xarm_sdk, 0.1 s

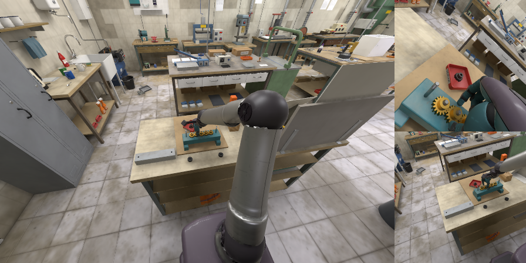R 623 27 116, 1 -1 -100, 100 8 1, 18, tips 15 23 124, 15 69 126, 7 44 64, -10 40 58, -22 40 53. Base. Camera 23 138 709, 71 -14 -69, -19 -98 0
arm.set_servo_cartesian([623.3, 27.1, 115.8, 179.4, 0.5, 94.4])
arm.set_gripper_position(162)
arm.move_thumb(15.4, 23.1, 124.4)
arm.move_index(15.4, 68.9, 125.6)
arm.move_middle(7.0, 44.0, 64.4)
arm.move_ring(-10.1, 40.5, 57.9)
arm.move_little(-21.9, 39.8, 52.7)
base.move(0.0, 0.0, 0.0)

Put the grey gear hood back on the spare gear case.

arm.set_servo_cartesian([623.4, 27.2, 115.9, 179.4, 0.5, 94.4])
arm.set_gripper_position(180)
arm.move_thumb(15.4, 22.5, 124.3)
arm.move_index(15.5, 71.6, 125.5)
arm.move_middle(6.0, 43.7, 71.8)
arm.move_ring(-10.4, 40.6, 62.5)
arm.move_little(-20.9, 39.9, 56.4)
